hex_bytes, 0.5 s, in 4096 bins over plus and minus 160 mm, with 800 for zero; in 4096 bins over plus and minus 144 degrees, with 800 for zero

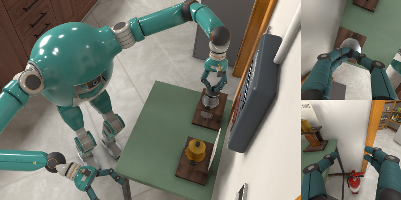R -121 978 360, 89 28 -35, -37 1 -93, 66, tips 0 -42 146, 12 41 146, -12 41 147. L 261 888 771, 3 98 -19, -100 4 4, 7, tips 0 12 145, 12 -11 146, -12 -13 147. Base. Camera 1098, 0 78 62, 100 0 0

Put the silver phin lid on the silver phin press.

80080080080080080077F8008008008008008008008008007E97FF86C8047C0804FFF800800800800800800800800800800800800
